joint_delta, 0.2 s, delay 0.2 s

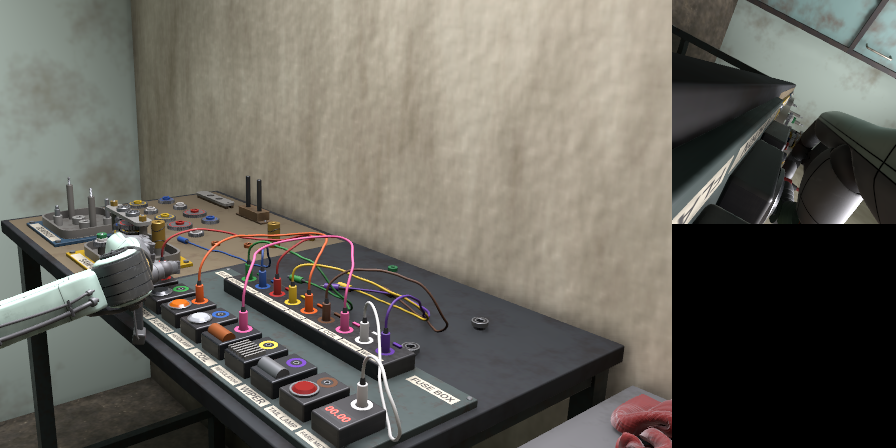R joints 43 -12 117 77 -77 -155, 527 -105 63, 97 -11 -20, 12 99 0, 0, tips 22 43 128, 25 67 131, 8 55 76, -13 51 68. Torso joints 624. Base. Camera -471 -829 476, 89 36 -27, 38 -93 2

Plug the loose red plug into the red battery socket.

R498500476502506478500t505523486i505477484m500500500r500500500 B500500500
